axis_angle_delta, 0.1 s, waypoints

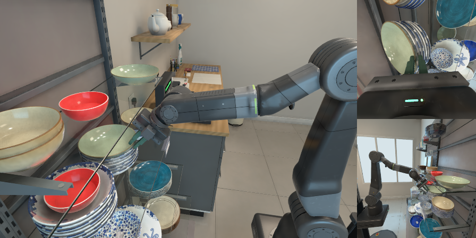R 628 -99 115, 66 0 -75, -75 0 -66, 10. Camera 409 408 519, 12 -86 -50, -99 -15 2

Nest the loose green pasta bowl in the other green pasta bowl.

position: 0.0 0.0 0.0; rotation: 0.18 -0.98 0.03 0.6; gripper: 0.0
